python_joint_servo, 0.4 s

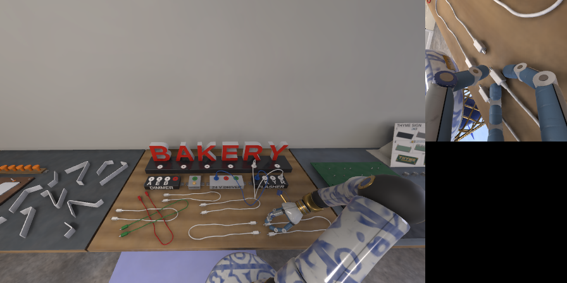R joints 62 45 20 110 18 66 29, 348 -126 19, -6 75 -66, 5 -66 -75, 24, tips 0 -20 146, 18 10 146, -18 9 146. Torso joints 521. Base. Camera 28 149 715, 82 -2 -58, -2 -100 0
arm.servo_j([1.083, 0.781, 0.348, 1.919, 0.320, 1.160, 0.513])
arm.gripper.move(0.024)
arm.move_thumb(0.000, -0.020, 0.146)
arm.move_index(0.018, 0.010, 0.146)
arm.move_middle(-0.018, 0.009, 0.146)
torso.move(0.521)
base.move(0.000, 0.000, 0.000)

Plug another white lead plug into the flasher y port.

arm.servo_j([1.082, 0.783, 0.347, 1.922, 0.320, 1.155, 0.511])
arm.gripper.move(0.016)
arm.move_thumb(0.000, -0.016, 0.147)
arm.move_index(0.013, 0.008, 0.147)
arm.move_middle(-0.013, 0.008, 0.147)
